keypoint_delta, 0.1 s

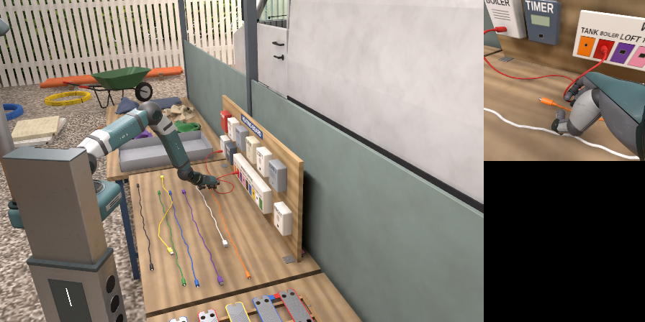R -211 936 1799, -12 83 54, 97 0 23, 14, tips 17 26 107, 17 67 108, 7 43 74. Base. Camera 964, -2 40 92, 100 4 0

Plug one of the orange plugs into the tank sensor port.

R501502500495500499504500501t500500500i500501500m500500500 B500500500
